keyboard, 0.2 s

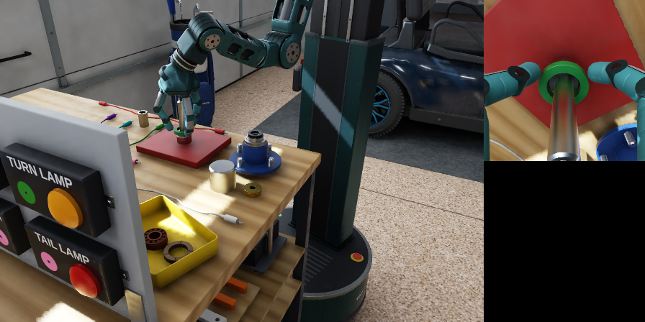R -151 403 910, 0 100 0, 100 0 -8, 51, tips 0 -34 153, 29 17 153, -29 17 153. Base. Camera 1308, 0 49 87, 100 0 0

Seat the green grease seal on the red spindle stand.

> a1 r6 z5 thumb 0 -1 0 middle -1 1 0
